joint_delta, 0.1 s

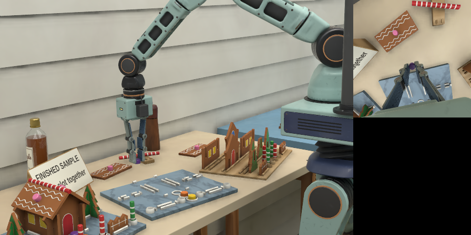R joints -33 54 -9 84 11 43 32, 539 255 76, 0 0 -100, -21 -98 0, 19. Torso joints 449. Base. Camera -576 1437 549, 61 -76 -22, -78 -62 -3

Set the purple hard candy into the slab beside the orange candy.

R498497499505500497502498 B485504500
